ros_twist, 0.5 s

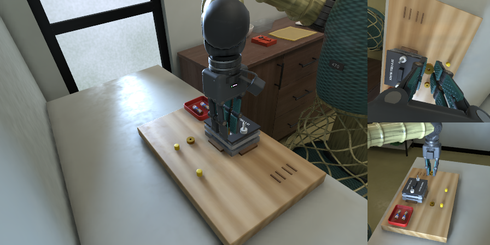R 770 196 155, 1 0 -100, 98 19 1, 20. Camera 982 591 504, -22 -77 -60, -93 35 -11

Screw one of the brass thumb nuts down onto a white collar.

twist: {linear: {x: -0.130, y: -0.008, z: 0.008}, angular: {x: 0.00, y: 0.00, z: 0.00}}
gripper: {position: 0.000}
